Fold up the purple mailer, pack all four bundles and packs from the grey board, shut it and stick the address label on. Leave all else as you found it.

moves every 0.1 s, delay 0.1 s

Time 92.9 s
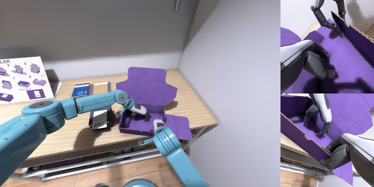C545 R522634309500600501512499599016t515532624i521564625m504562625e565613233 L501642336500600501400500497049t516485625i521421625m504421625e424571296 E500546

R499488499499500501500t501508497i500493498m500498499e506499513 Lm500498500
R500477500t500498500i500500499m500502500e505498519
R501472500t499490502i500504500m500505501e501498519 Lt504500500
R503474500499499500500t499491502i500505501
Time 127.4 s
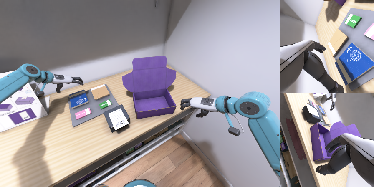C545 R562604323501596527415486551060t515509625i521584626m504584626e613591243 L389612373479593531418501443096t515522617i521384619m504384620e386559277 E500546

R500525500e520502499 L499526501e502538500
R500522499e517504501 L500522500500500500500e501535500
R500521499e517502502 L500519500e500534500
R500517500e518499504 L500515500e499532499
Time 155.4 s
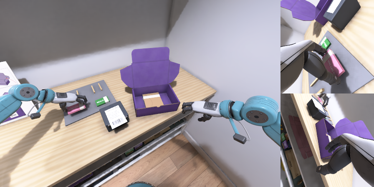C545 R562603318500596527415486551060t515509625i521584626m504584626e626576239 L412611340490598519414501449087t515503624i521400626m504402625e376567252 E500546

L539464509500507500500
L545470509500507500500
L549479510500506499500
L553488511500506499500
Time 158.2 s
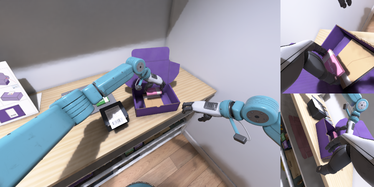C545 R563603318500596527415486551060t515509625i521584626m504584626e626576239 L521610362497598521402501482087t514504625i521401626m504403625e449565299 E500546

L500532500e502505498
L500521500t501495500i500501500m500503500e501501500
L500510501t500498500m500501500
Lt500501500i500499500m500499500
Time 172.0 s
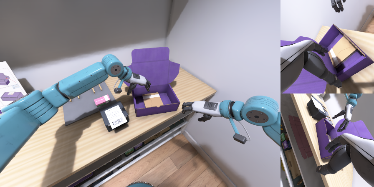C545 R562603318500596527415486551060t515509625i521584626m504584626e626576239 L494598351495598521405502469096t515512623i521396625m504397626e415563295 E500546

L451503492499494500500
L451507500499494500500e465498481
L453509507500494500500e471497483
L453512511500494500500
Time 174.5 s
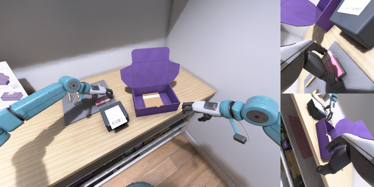C545 R562603318500596527415486551060t515509625i521584626m504584626e625576239 L442621358491598518414501449096t515512623i521397625m504394625e391568276 E500546

Lt500495501m500505500
Lt501500500i500495498m500505500
Lm500505500
Lm500505500
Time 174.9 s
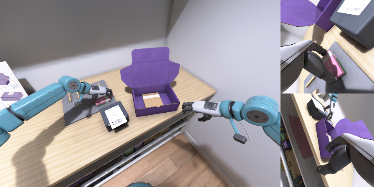C545 R562603318500596527415486551060t515509625i521584626m504584626e625576239 L442621358491598518414502449094t515510624i521401626m504401625e391568276 E500546

Lt500499500m500505500
Lm500505500
Lm500505500
Lt500494501i500497499m500501500
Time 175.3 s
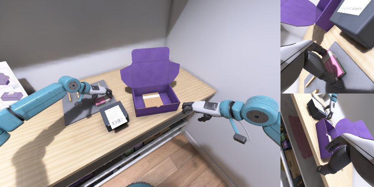C545 R562603318500596527415486551060t515509625i521584626m504584626e625576239 L442621358491598518414502449092t516510623i521401626m505406625e391568276 E500546

Lt500489503i499500500
Li499500500m500501500
Li500501500m500504500
Lt499493501m500506500
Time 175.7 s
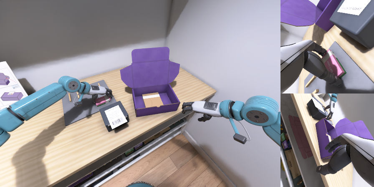C545 R562603318500596527415486551060t515509625i521584626m504584626e625576239 L442621358491598518414501449089t516507625i520401626m504404625e391568276 E500546

hold
Lm500505500
hold
hold
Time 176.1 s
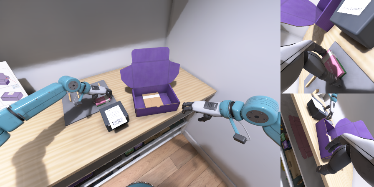C545 R562603318500596527415486551060t515509625i521584626m504584626e625576239 L442621358491598518414502449088t515507624i521402627m504406625e391568276 E500546

L500483500e495490501
L503466499
L513459498500503500500
L525463495500508500500
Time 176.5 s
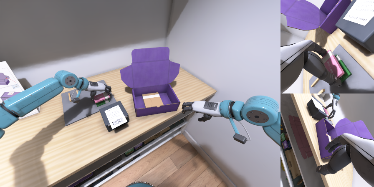C545 R562603318500596527415486551060t515509625i521584626m504584626e626576239 L444610357491598518413502450088t515507624i521402627m504406625e390564277 E500546

L535468494500511500500
L541472493500512500500
L544475493500513500500
L545478494500513500500
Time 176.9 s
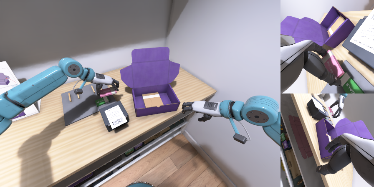C545 R562603318500596527415486551060t515509625i521584626m504584626e626576239 L460598355494598520406502466088t515507624i521402627m504406625e396561284 E500546

L547486498500510500500
L549494503500506500500e532496522
L550501506500503500500e535497521
L550504508500502500500
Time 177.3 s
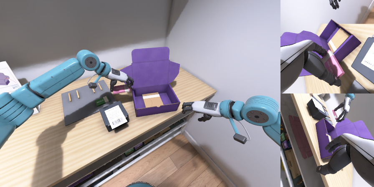C545 R562603318500596527415486551060t515509625i521584626m504584626e626576239 L481594355496598521403501476088t515507624i521402627m504406625e409559293 E500546

L550506508500502499500
L550506509500502499500
L550506509500502500500
L550505509501502500500
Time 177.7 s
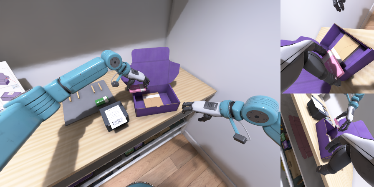C545 R562603318501596527415486551060t515509625i521584626m504584626e626576239 L502597359497598520402501479088t515507624i521402627m504406625e428559300 E500546

L550505508501502500500
L546506508501502500500t501492502
L529504505
L511501502
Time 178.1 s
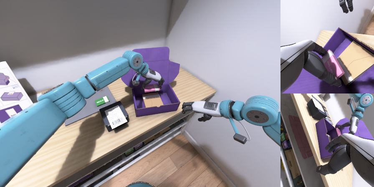C545 R562603318500596527415486551060t515509625i521584626m504584626e625576239 L520599362497598520402501481088t515507624i521402627m504406625e446557301 E500546

hold
hold
L500515500
L500531500
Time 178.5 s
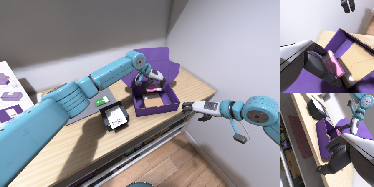C545 R562603318500596527415486551060t515509625i521584626m504584626e625576239 L521601362497598521402501481088t516508624i521402627m504406625e447558301 E500546

L500540500
L500539500
L500531500
L499521500t500494501m500503500
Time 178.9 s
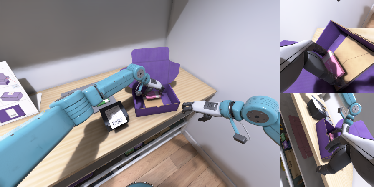C545 R562603318500596527415486551060t515509625i521584626m504584626e625576239 L521617362497598520402501481088t516508624i521402627m504406625e449565298 E500546

L500511500t500498500m500501500
Lt500501500m500499500
Lt500501500i500498500m500498500
Lt500501500i500496499m500497500
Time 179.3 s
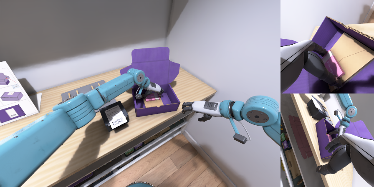C545 R562603318500596527415486551060t515509625i521584626m504584626e626576239 L521619362498598521402501481091t516510624i521403627m504405625e450566298 E500546

Lt500501500i500496499m500497500
Lt500504498i500492497m500493500
Lt500507496i500487493m500486497
Lt500506497i501487494
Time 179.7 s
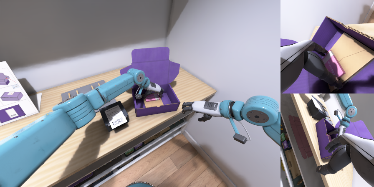C545 R562603318500596527415486551060t515509625i521584626m504584626e626576239 L521619362497598521402501481096t516513622i521394624m504396625e450566298 E500546

Li501494497m500492498
Li501500500
Li500502501
hold
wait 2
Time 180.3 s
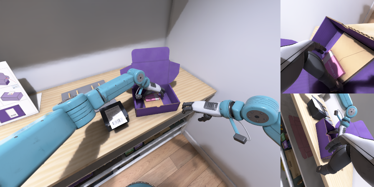C545 R562603318500596527415486551060t515509625i521584626m504584626e626576239 L521619362497598521402501481096t516517620i521389621m504388623e450566298 E500546

hold
L500477500e494487506
L499456500t500497502i500503502m500503502e487479509
L491450497499499500500t500495503i500505503m500506503
L482458493498498499500i500507503m500506502
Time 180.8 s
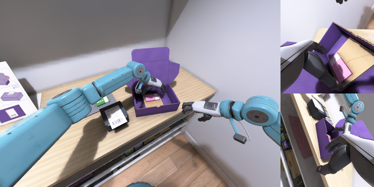C545 R562603318500596527415486551060t515509625i521584626m504584626e625576239 L519605362497598521402501481096t515515622i521391623m504391625e445560301 E500546

L467473488497496499500t500494502i500507502m500506500
L455488483496494499500t500495502m500505500
L449496481495492498500i500502501m500503500
L448498481495492498500e447505485
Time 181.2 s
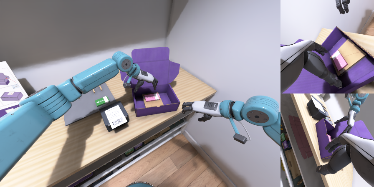C545 R563603318500596527415486551060t515509625i521584626m504584626e626576239 L503597355498599516404503473096t516509624i521398625m504398625e425561299 E500546

L448500484495493499500e450502483
L447503489495493499500
L447509497496493499500
L447513504496494499500
